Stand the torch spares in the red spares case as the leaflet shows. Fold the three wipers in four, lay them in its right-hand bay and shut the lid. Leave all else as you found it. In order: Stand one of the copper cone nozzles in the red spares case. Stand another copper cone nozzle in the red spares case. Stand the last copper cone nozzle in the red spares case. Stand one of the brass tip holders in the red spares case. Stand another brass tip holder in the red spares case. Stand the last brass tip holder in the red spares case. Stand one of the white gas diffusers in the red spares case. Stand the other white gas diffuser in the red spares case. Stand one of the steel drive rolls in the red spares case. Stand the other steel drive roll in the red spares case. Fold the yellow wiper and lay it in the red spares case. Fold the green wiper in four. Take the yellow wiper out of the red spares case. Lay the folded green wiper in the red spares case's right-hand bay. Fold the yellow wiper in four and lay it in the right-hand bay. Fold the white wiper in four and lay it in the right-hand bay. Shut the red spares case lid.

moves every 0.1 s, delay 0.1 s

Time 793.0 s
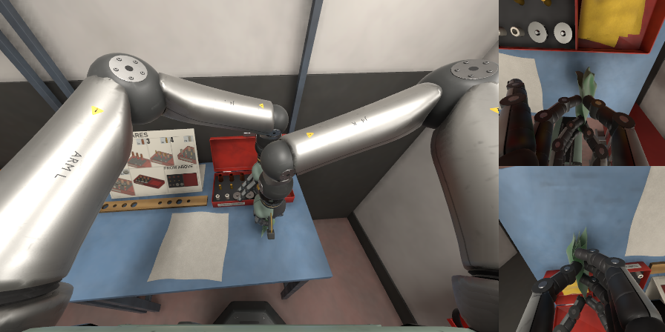C545 R514630321499598517400500496000t500491646i523499645m500508649r477500646e579528316 L513628342500599483600500504000t500510644i523409639m500492646r477412640e454526316 E500545

hold
L500499499
hold
hold
hold
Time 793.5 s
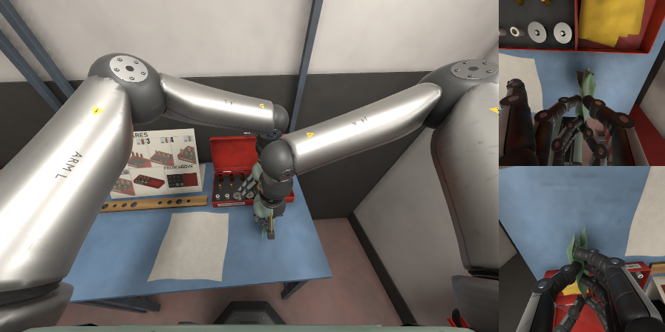C545 R514631321499598517400500496000t500491646i523499645m500508649r477500646e579528316 L514628342500599483600500504000t500510644i523409639m500492646r477412640e455526316 E500545

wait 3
R501498498500496500500 L499499499500497500500
R503498498500493500500 L498499498499493500500
R505498499500492500500 L498499498499492500500
R505498499500492500500 L499498498500492500500
R505498498501492500500 L500498498500492500500
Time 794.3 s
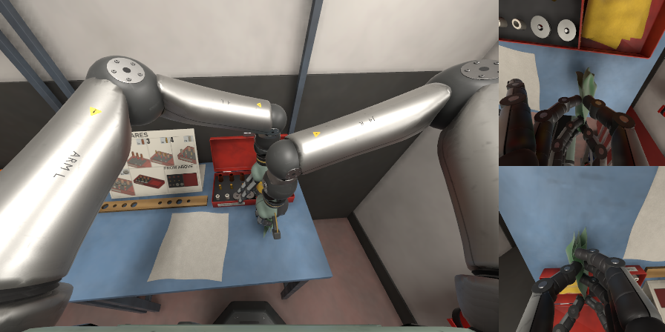C545 R516630321497598517401500485000t500491646i523499645m500508649r477500646e583528315 L513628342502598483599500515000t500510644i523409639m500492646r477412640e452527317 E500545

R505498498501492500500 L499498498500492500500
R505498499500492500500e509498496 L499498498500492500500
R506498499500491500500e510497495 L499498497500491500500
R507498499500491500500 L499499497500490500500
R506498499500490500500 L499499497500490500500
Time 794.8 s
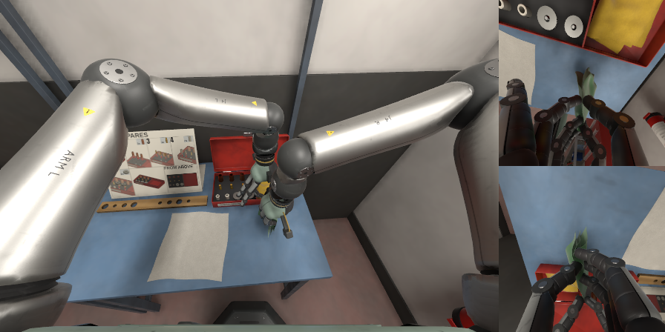C545 R520629321494598517405500469000t500491646i523499645m500508649r477499646e589526313 L513627341505598483595501531000t500510644i523409639m500492646r477412640e449528318 E500545

R507498500500490500500 L499498497501490500500
R507498500500489500500 L500498497501489500500
R508498499500489500500 L500498496500489499500
R508498500500488499500 L500498496500488499500
R508498500500488499500 L500498496500488500500
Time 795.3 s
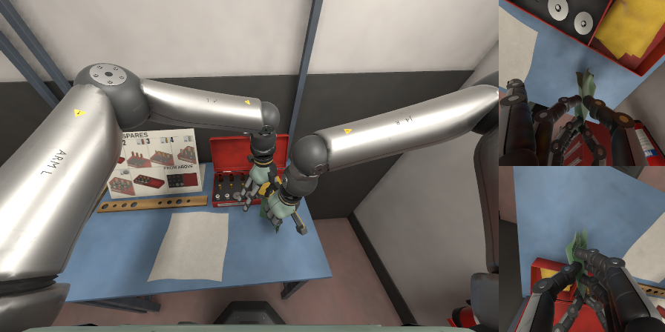C545 R524629322491598515414500449000t500491646i523499645m500508649r477499646e596527310 L514627340509598485586500551000t500510644i523409639m500492646r477412640e444530318 E500545

R508498501500488500500 L500498495500488500500
R509498501500487500500 L500498495500487500500
R509498501500487500500 L501498495500486500500
R509498501500486500500 L502498494500486500500
R509498502500486500500 L502498494500487500500
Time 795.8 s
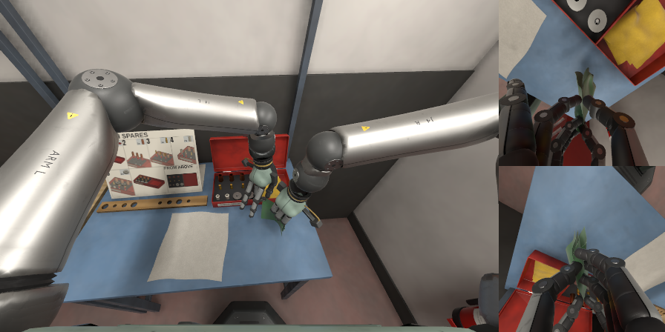C545 R529628323488598512429500429000t500491646i523499645m500508649r477499646e605528306 L515626338512598488571500571000t500510644i523409639m500492646r477412640e441532319 E500545

R509498502500487500500e511499492 L502498494500487500500
R509498502500487500500 L502498494500486500500
R508498502500486500500 L502498494500486500500
R508499502500486500500 L502499494500487500500
R508499502500487500500 L503499494500487500500
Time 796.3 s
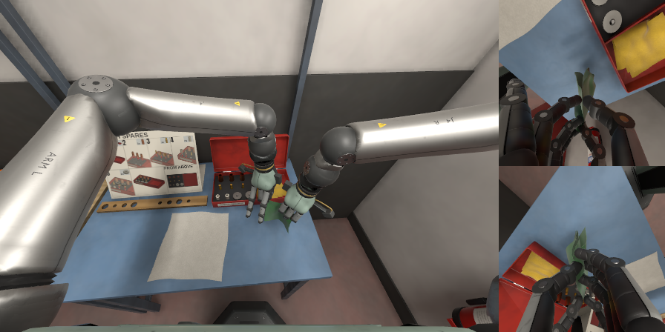C545 R534628325485598509450500413000t500491646i523499645m500508649r477498645e611529301 L516626335515598491550501586000t500510644i523409639m500492646r477412640e438534320 E500545

R508498503501488500500 L504499494500487500500
R508498502501488500500 L504498493500488500500
R508498502500488500500 L504498493500488500500
R507498502500488499500 L504499494500488500500e501500500
R506499502500489499500 L504499495501489499500
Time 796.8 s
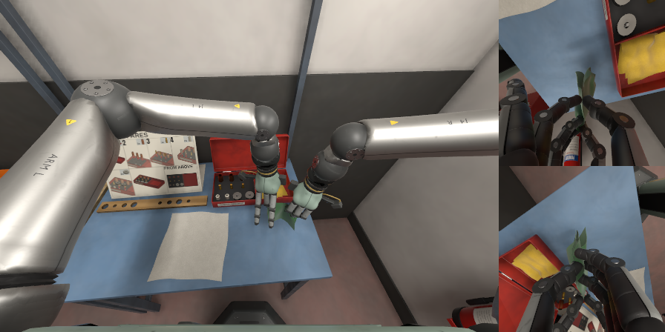C545 R539627326483598505472500404000t500491646i523499645m500509649r477498645e615529298 L519625332516599494528501596000t500510644i523409639m500492646r477412640e438536320 E500545

R506499502500490500500 L504498494501490499500
R506499502500490500500e503498497 L504498494500490500500
R506499502500490500500 L504499494500490500500
R505498502500491500500 L504499495500491500500
R504498501500492500500 L504499495500492500500
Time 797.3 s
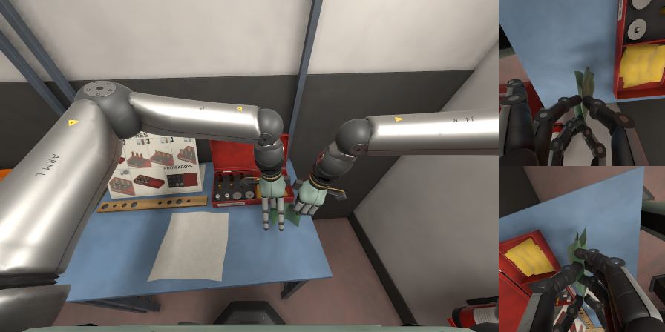C545 R542627328482598502490500400000t500492646i523499645m500509649r477498645e617529296 L522625330517598498510500600000t500510644i523409639m500492646r477412640e439537320 E500545

R504499502500492500500 L504499495500492500500
R504499502500492499500 L504499495500492500500
R504499501500492499500 L504498496500492500500
R504499501500493500500 L503499496500493500500
R504499501500494500500 L503499496500494500500
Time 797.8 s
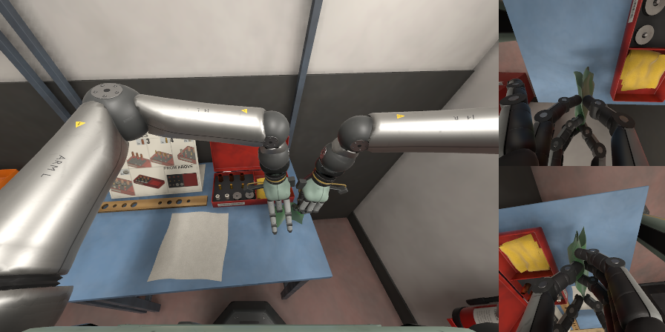C545 R545627329483598499505500400000t500492646i523499645m500509649r477497645e618529295 L525625328517599501495500600000t500510644i523409639m500492646r477412640e442538320 E500545

R501498500501496500500 L502499497500496500500
R499499499
hold
R499499499
hold
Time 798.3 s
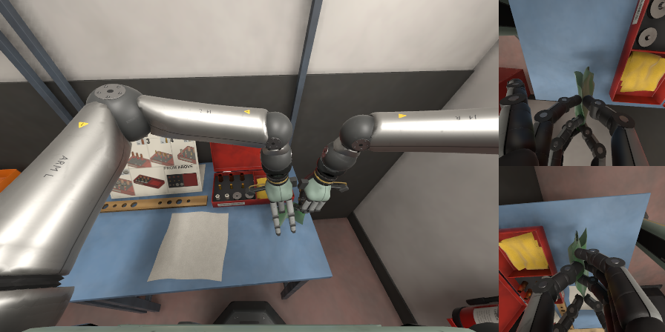C545 R546627330483598499509501400000t500492646i523499645m500509649r477497645e618529295 L525625328517599501491500600000t500510644i523409639m500492646r477412640e443538320 E500545

hold
hold
hold
hold
hold
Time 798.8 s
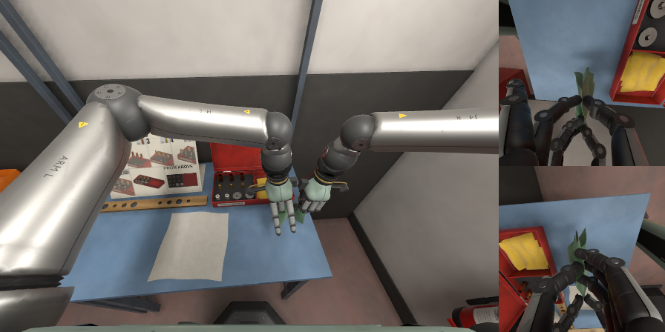C545 R546627330483598499509501400000t500492646i523499645m500509649r477497645e618529295 L525625328517599501491500600000t500510644i523409639m500492646r477412640e443538320 E500545

Li500496497
Lt500499499m500502499r500498498
Lt500504500i500492494m500496500r500492495
Lt500510501i500494495m500490501r500488491
Lt500511501m500488501r500487490
Li500495496r500494495
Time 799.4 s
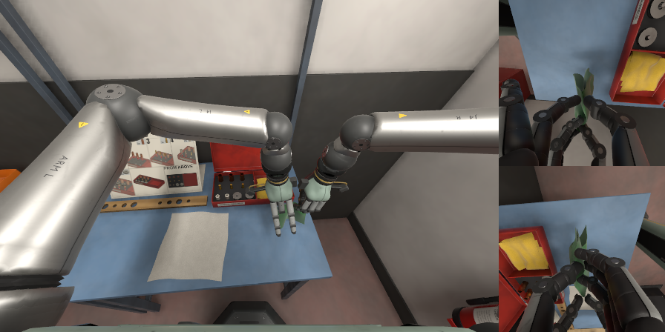C545 R546627330483598499509501400000t500492646i523499645m500509649r477497645e618529295 L525625328517599501491500600010t500515645i523404635m500487646r477403634e443538320 E500545

Li500494495r500493494
Lr500496496
Lr500498498
hold
hold
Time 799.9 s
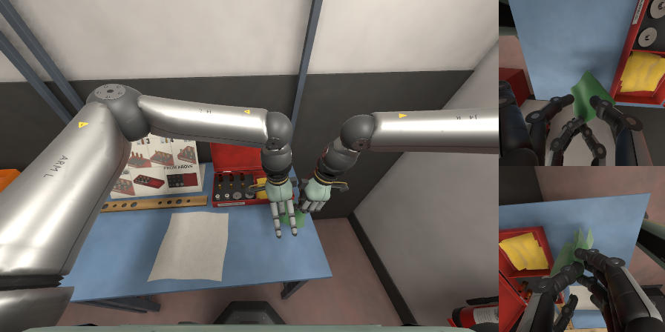C545 R546627330483598499509501400000t500492646i523499645m500509649r477496644e618529295 L525625328517599501491500600023t500521645i523398630m500480646r477398629e443538320 E500545

hold
hold
hold
hold
hold
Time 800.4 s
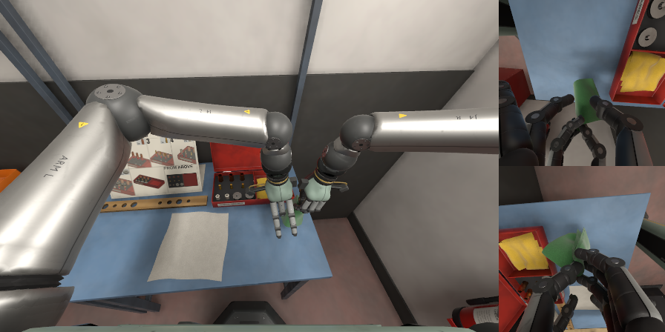C545 R546627330483598499509501400000t500492646i523499645m500509649r477496644e618529295 L525625328517599501491500600023t500521645i523398630m500480646r477398629e443538320 E500545

hold
hold
hold
hold
hold
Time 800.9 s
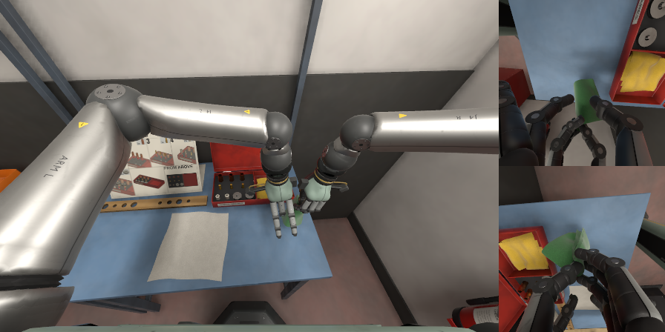C545 R546627330483598499509501400000t500492646i523499645m500509649r477496644e618529295 L525625328517599501491500600023t500521645i523398630m500480646r477398629e443538320 E500545

hold
hold
hold
hold
hold
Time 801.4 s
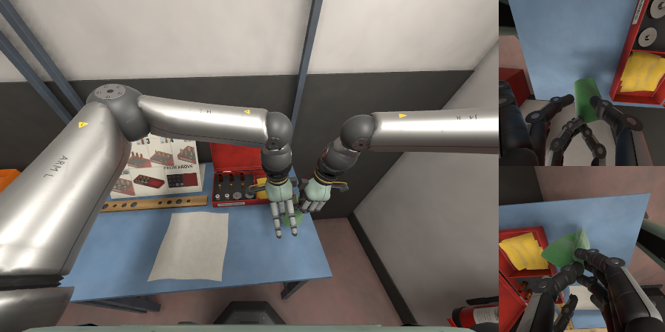C545 R546627330483598499509501400000t500492646i523499645m500509649r477496644e618529295 L525625328517599501491500600023t500521645i523398630m500480646r477398629e443538320 E500545

hold
hold
hold
hold
hold
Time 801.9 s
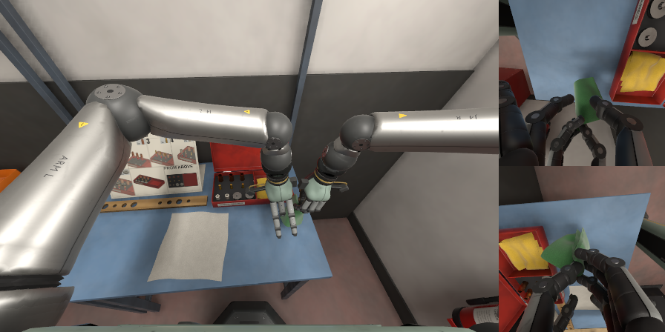C545 R546627330483598499509501400000t500492646i523499645m500509649r477496644e618529295 L525625328517599501491500600023t500521645i523398630m500480646r477398629e443538320 E500545

hold
hold
hold
hold
hold
hold
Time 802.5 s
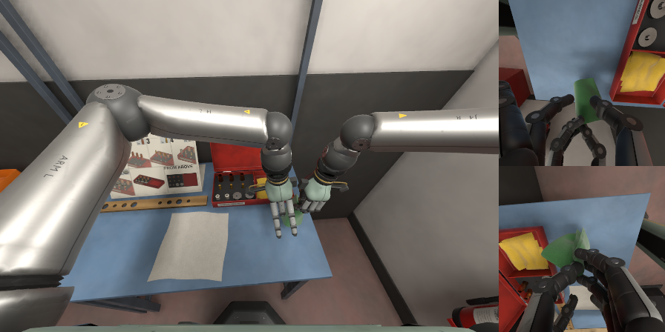C545 R546627330483598499509501400000t500492646i523499645m500509649r477496644e618529295 L525625328517599501491500600023t500521645i523398630m500480646r477398629e443538320 E500545

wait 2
R501498499 L497498500e500495499
R503497498 L495497502e499491498
R506496498 L492496505501500501500e498490498
R508495498499499500500 L490496506e497491498
R511494498 L489496510500499502500e497492498
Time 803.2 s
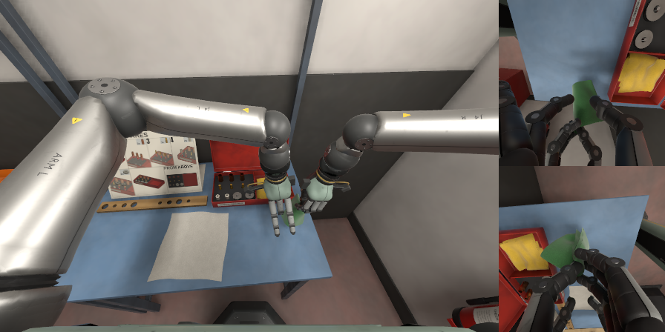C545 R548626329483598499509501400000t500492646i523499645m500509649r477496644e620529293 L523624330516599502491500600023t500521645i523398630m500480646r477398629e441533319 E500545

R513493498 L489498513
R515492497 L491501517500500502500
R516493496 L493505519500500503500
R518494496e508498488 L494507520500500504500
R519494496 L494507520500500503500
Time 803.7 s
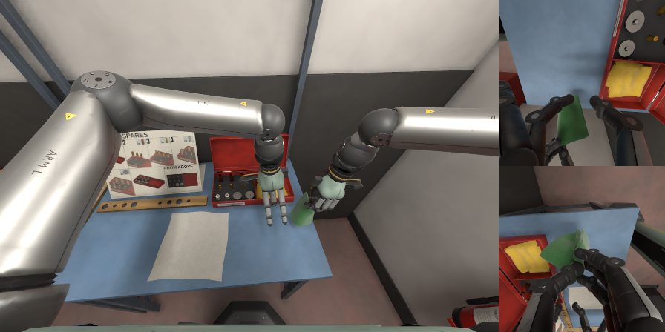C545 R557622328483598498510500400000t500492646i523499645m500509649r477496644e626528286 L519625339512599501491500600023t500521645i523398630m500480646r477398629e443533319 E500545

R518495497500500499500 L495507520500500502500
R517496496500500498500 L494508520500500503500
R517497496500500498500 L494509520501500503500
R518498496500500498500 L495509519501500502500
R519498496500500498500 L496510519500500502500
